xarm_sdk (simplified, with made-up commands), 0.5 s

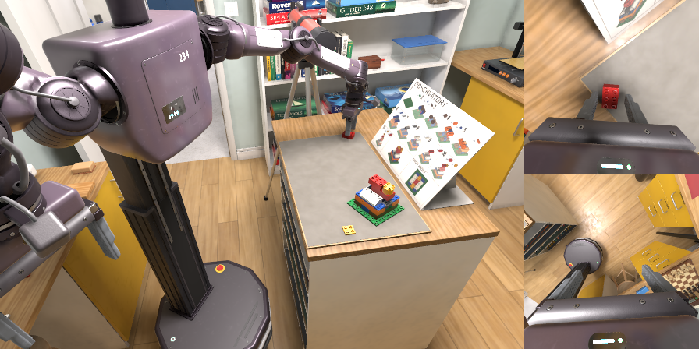R 283 -417 1248, 0 0 -100, 0 -100 0, 110. L 391 699 868, 0 0 -100, -15 -99 0, 48. Base. Camera 595 -483 1557, -39 68 -62, 90 44 -8
right.set_servo_cartesian([283.4, -416.9, 1248.4, 179.9, 0.1, 0.1])
right.set_gripper_position(850)
left.set_servo_cartesian([391.5, 699.2, 868.4, 179.9, 0.0, -8.3])
left.set_gripper_position(374)
base.move(0.0, 0.0, 0.0)

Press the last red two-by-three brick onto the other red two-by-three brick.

right.set_servo_cartesian([283.7, -416.8, 1248.3, 180.0, 0.0, 0.1])
left.set_servo_cartesian([391.3, 699.5, 848.7, 179.9, 0.0, -8.3])
